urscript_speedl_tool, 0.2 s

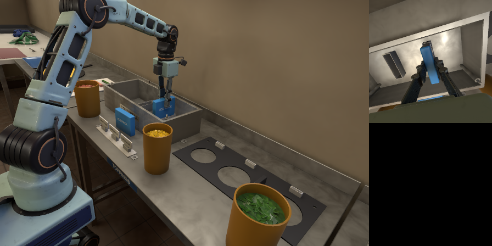R -57 398 941, 0 100 0, 68 0 -74, 24. Base. Camera 509, 4 47 88, 100 -8 0

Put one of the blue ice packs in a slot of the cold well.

speedl(in_tool([-0.003, 0.001, 0.091, 0.00, 0.00, 0.00]), a=5)
rq_move(227)
set_base([0.000, 0.000, 0.00])
